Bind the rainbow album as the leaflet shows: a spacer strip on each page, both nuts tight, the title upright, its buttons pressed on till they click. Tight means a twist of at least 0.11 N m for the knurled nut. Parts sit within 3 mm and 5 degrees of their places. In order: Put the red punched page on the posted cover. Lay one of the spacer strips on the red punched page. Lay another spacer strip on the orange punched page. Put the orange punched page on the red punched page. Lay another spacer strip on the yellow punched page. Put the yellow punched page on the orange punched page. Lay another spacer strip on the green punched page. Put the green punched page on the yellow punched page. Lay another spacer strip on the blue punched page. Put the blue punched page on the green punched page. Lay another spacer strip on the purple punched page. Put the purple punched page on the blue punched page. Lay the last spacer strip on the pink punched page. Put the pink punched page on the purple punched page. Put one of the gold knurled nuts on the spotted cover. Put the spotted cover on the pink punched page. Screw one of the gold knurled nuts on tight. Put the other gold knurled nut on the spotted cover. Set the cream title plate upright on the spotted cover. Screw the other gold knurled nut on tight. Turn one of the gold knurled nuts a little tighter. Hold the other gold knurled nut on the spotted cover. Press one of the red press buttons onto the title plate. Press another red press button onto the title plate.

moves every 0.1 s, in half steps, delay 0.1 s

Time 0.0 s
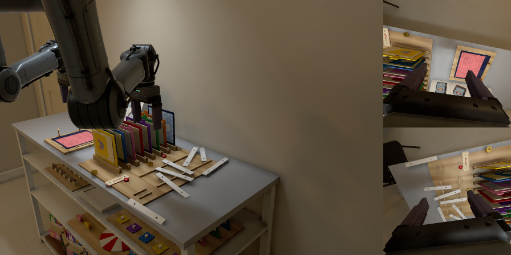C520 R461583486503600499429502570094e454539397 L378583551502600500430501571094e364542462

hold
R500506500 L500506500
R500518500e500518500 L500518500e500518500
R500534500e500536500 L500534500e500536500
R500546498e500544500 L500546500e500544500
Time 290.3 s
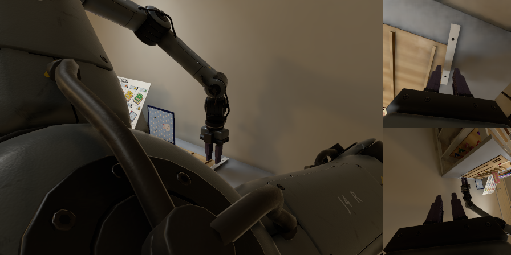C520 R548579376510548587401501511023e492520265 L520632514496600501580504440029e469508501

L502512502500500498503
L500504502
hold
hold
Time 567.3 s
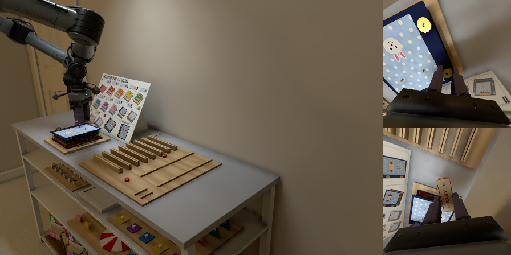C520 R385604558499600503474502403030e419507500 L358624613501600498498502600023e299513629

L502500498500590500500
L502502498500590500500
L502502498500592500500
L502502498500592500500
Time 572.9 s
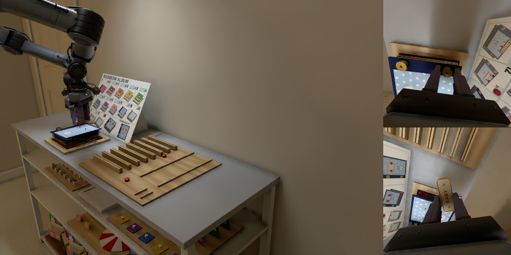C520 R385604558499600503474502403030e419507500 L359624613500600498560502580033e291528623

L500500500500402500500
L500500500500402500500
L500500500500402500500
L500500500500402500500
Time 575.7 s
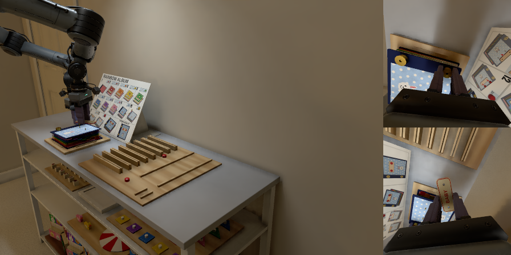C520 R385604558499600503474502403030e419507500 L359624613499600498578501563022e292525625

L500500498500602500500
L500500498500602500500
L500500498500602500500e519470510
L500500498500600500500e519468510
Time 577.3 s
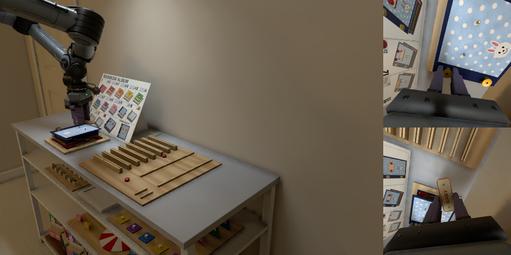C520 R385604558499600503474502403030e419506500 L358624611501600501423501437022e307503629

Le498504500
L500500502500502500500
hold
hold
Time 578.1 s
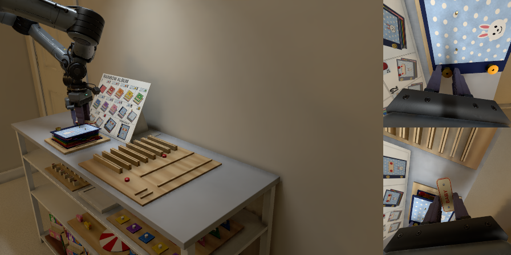C520 R385604558499600503474502403030e418506500 L358624611501600501413501450037e306503629

L500500498500492500500
L500500498500456500500
L500500498500418500500
L500502500500402500500
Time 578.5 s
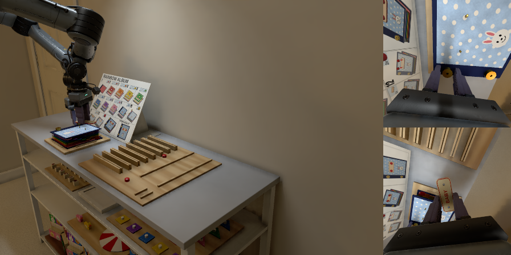C520 R385604558499600503474502403030e418506500 L359624611500600502434501425033e304506629

L502500500500400500500
L500500500500400500500
L500500500500400500500
L500500500500398500500
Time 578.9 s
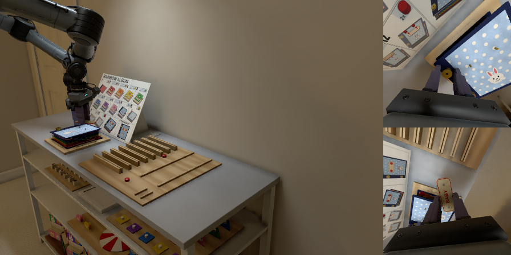C520 R385604558499600503474502403030e418506500 L360624611499600501506501400033e299513629

L500502500500398500500
L500502498500400500500
L500500498500400500500
L500500502500400500500
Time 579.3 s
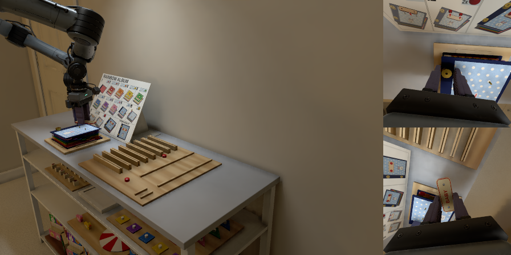C520 R385604558499600503474502403030e418506500 L360624612498600500575501434033e295519627

L500500502500398500500
L500500500500398500500
L500500498500400500500
L500500500500400500500
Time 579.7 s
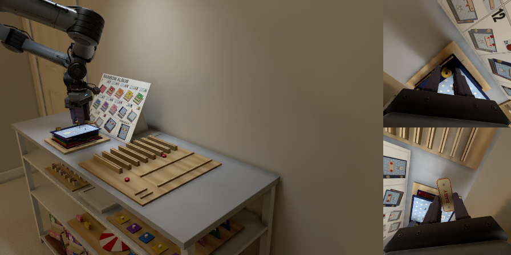C520 R385604558499600503474502403030e418506500 L360624613499600499600501507033e292525625

L500500500500398500500
L500500500500398500500
L502500500500400500500
L500500500500400500500e495518486
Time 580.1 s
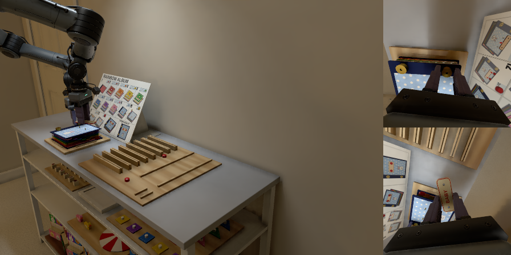C520 R385604558499600503474502403030e418506500 L359624613500600498566501575033e289531621

L500500498500400500500e495518486
L500500500500400500500
L500502498500400500500
L502502498500398500500
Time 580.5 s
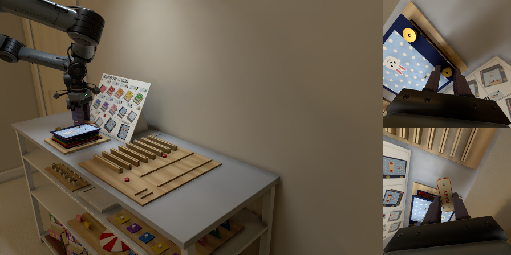C520 R385604558499600503474502403030e419507500 L358624613501600499504501600033e288534619

L502500500500406500500
L500500502500442500500
hold
L500500500500498500500
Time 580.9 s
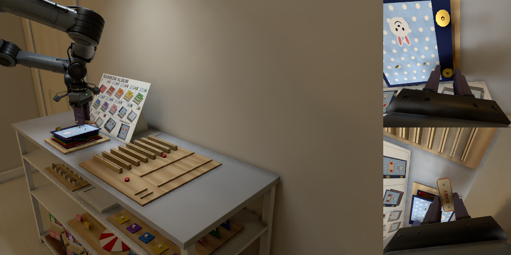C520 R385604558499600503474502403030e419507500 L358624612502600499450501587033e286538615

L500500498500500500496
hold
hold
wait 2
L500500500500500500496
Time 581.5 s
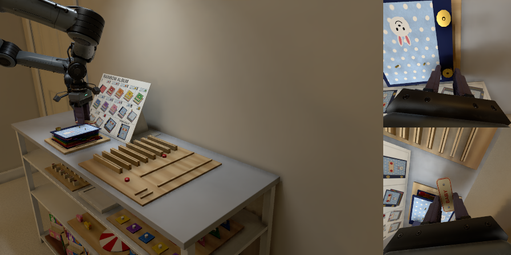C520 R385604558499600503474502403030e419507500 L358624612502600499450501587029e286538614

hold
L500500500500500500496
hold
L500500500500500500496
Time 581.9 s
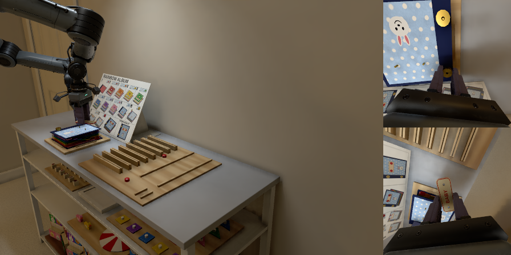C520 R385604558499600503474502403030e419507500 L358624612502600499450501587022e286538615

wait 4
L500500500500544500500
L500500500500588500500
L500500500500600500500
L500500500500600500500
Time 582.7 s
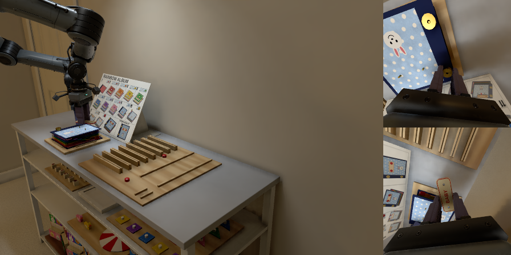C520 R385604558499600503474502403030e419507500 L358624612501600499491501600022e288535618

L500500500500602500500
L500500502500602500500
L500500502500600500500
L500500502500600500500
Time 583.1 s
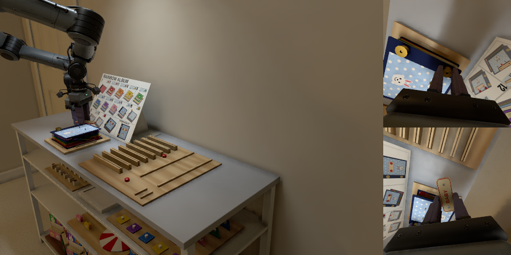C520 R385604558499600503474502403030e419507500 L359624613500600498564501577022e290530622

L500500502500602500500
L500500502500602500500
L500500502500600500500
L500498502502600500500
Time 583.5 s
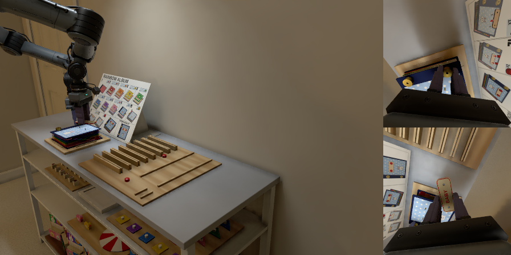C520 R385604558499600503474502403030e419507500 L360624612499600498600501509022e292525625

L502500502502602500500e519468514
L502500502500602500500
L502500502500600500500
L502500502500600500500
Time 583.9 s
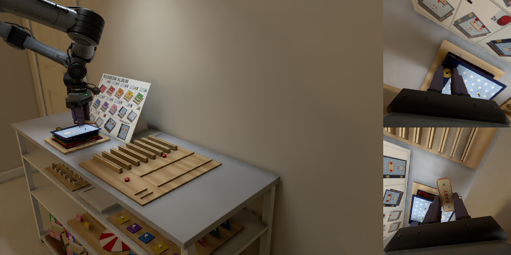C520 R385604558499600503474502403030e419507500 L360624612498600500577501436022e296518628

L502500500500602500500
L502500500500602500500
L502500500500600498500
L502500498500600498500
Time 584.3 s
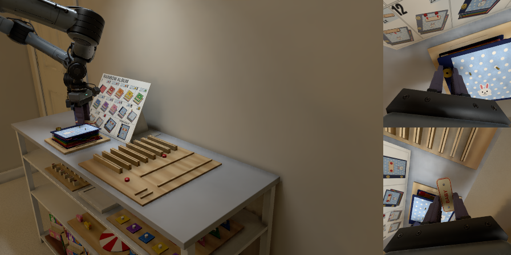C520 R385604558499600503474502403030e419507500 L359624611498600501509501400022e300512629

L502500498500602500500
L502500498500602500500
L502500498500602500500
L502500498500594500500
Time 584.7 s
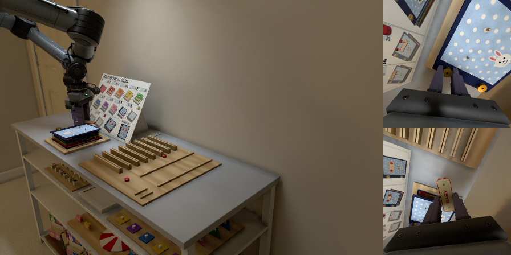C520 R385604558499600503474502403030e419507500 L359624611500600502444501417022e303508629

L502500498500556500500
L502500498500518500500
hold
hold
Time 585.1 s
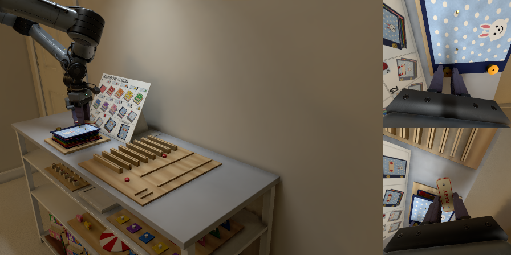C520 R385604558499600503474502403030e419507500 L358624611500600502413501451022e307504629

L502500498500500500514
L502500498500500500511
hold
hold
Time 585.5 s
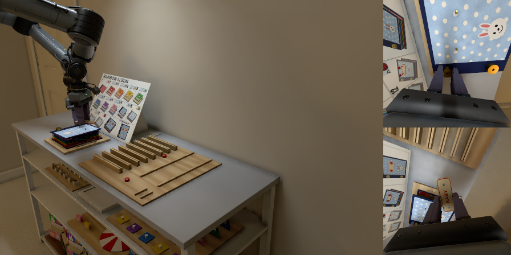C520 R385604558499600503474502403030e419507500 L359624611501600502413501451034e307504628

L500500500500498500500
hold
L498500500500476500500
L498500500500434500500
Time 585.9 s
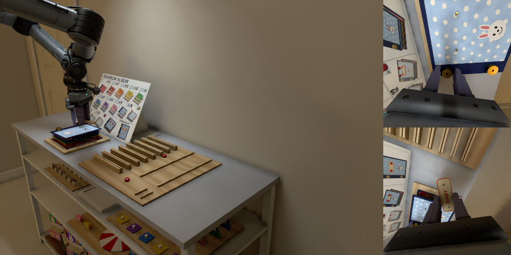C520 R385604558499600503474502403030e419507500 L359624611501600502417501444033e306504629

L498500502500406500500
L500500502500400500500
L500500500500400500500
L500502500500398500500
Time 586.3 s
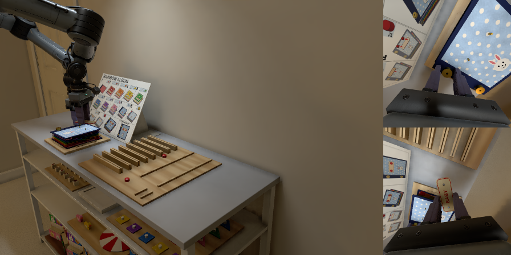C520 R385604558499600503474502403030e419507500 L359624611499600501468501405033e302509629

L500502500500398500500
L500502500500400500500
L500500500502400500500
L500500500502400500500
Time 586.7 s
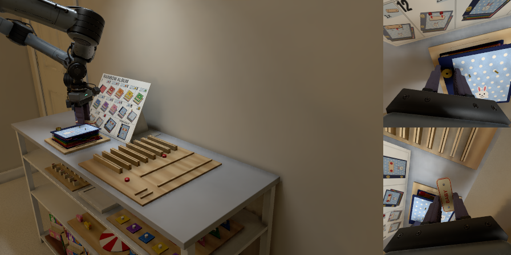C520 R385604558499600503474502403030e419507500 L360624611498600501553501415033e297518628

L500500500500398500500
L500500500500398500500
L500500500500400500500
L500500500500400500500
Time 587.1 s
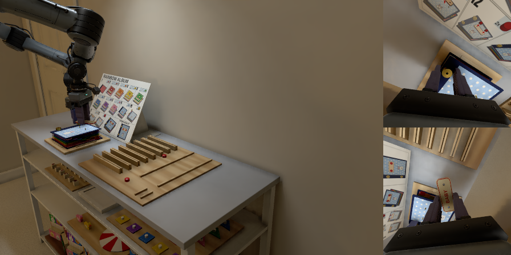C520 R385604558499600503474502403030e419507500 L360624612499600500597501477033e293524626

L500500500500398500500
L502500500500398500500e491518489
L500500500500400500500
L500500500500400500500
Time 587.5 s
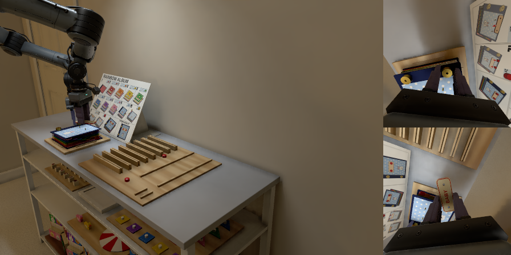C520 R385604558499600503474502403030e419507500 L359624613499600499585501553033e291528623

L498500498500400500500
L500500498500400500500
L502500500500398500500
L500500502500398500500
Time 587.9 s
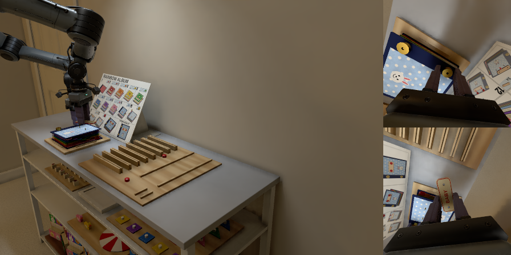C520 R385604558499600503474502403030e419507500 L358624613501600498522501597033e288534619

L500500500500400500500
L500502500500400500500
L500502500500422500500
L498500500500464500500
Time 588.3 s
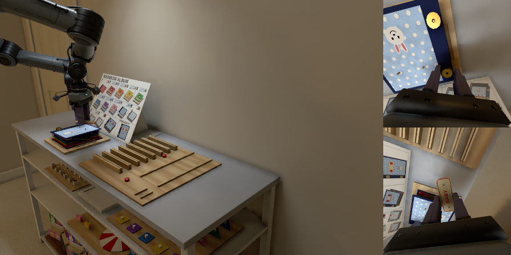C520 R385604558499600503474502403030e419507500 L358624612502600499453502588033e286538615

hold
hold
L502500500500500500496
hold
hold
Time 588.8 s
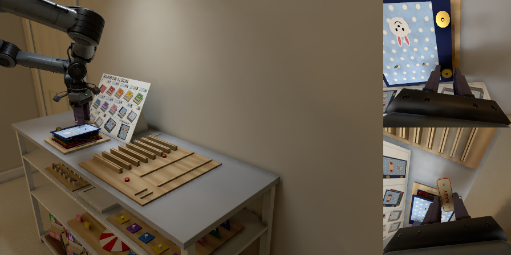C520 R385604558499600503474502403030e419507500 L358624612502600499450501587033e286539614

L500500500500500500496
L500500500500500500496
L500500500500500500496
L500500500500500500496
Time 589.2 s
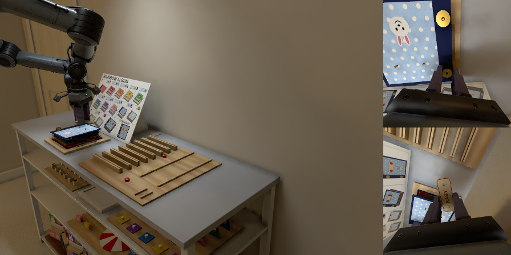C520 R385604558499600503474502403030e419507500 L358624612502600499450502587022e286539614

L500500500500500500496
hold
L500500500500500500496
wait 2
L500500500500544500500
L500500500500588500500
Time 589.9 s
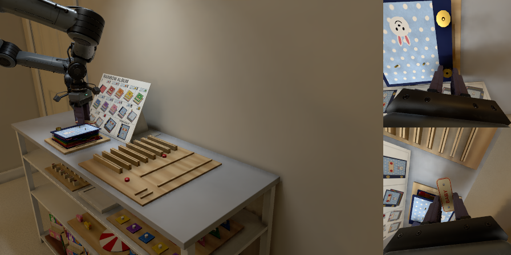C520 R385604558499600503474502403030e419507500 L358624612502600499463501593022e287538615

L500500500500600500500
L500500500500602500500
L500500500500602500500
L500500500500600500500
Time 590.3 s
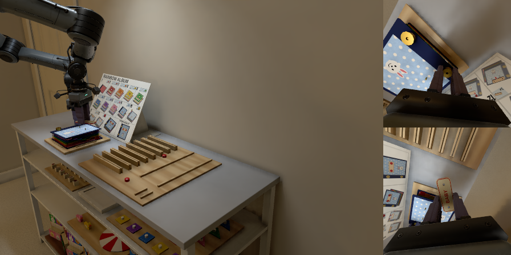C520 R385604558499600503474502403030e419507500 L359624613500600498539502592022e289533620

L500500500500600500500
L498500500500602500500e514472521
L498500500500602500500
L500502500502600500500
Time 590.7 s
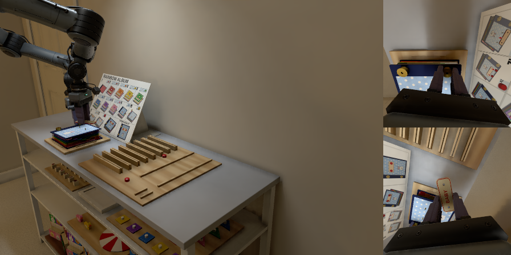C520 R385604558499600503474502403030e419507500 L359624613499600498593502537022e291527624

L500500500502600500500
L500500500500602500500
L500500500500602500500
L500500500500600500500
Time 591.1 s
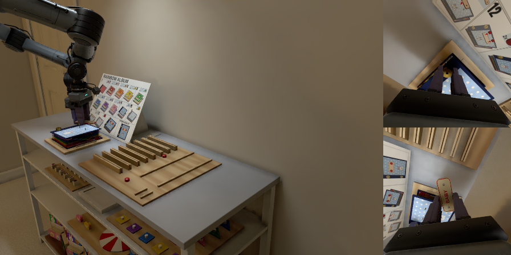C520 R385604558499600503474502403030e419507500 L360624612498600500592501461022e294522627

L498500500500600500500
L498500500500602500500
L500500500500602500500
L500502500500600500500
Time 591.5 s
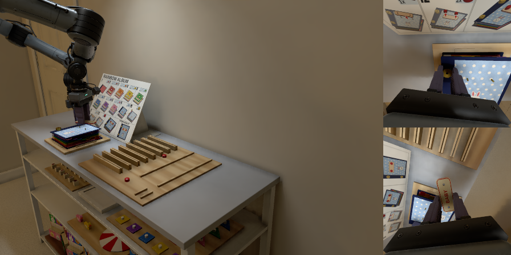C520 R385604558499600503474502403030e419507500 L360624611499600501537501407022e298516629

L500500500500600500500
L500500500500602500500
L500502500500602500500
L502502500500600500500e526466498
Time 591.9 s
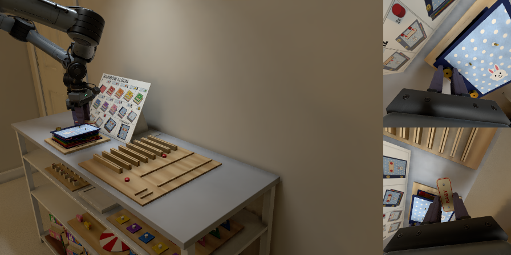C520 R385604558499600503474502403030e419507500 L359624611500600501470501405022e301511629

L502500500500600500500
L500500500500594500500
L500500500500558500500
hold
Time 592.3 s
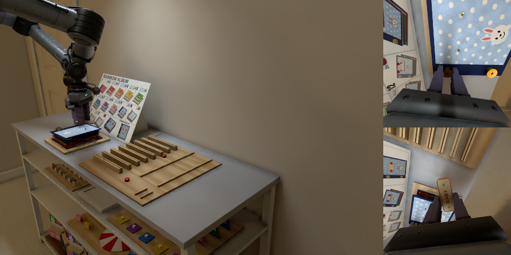C520 R385604558499600503474502403030e419507500 L358624611501600501414501449022e306504629

L500500500502502500500
hold
L500500500500500500500
hold
L500500500500500500514
L500500500500500500511
hold
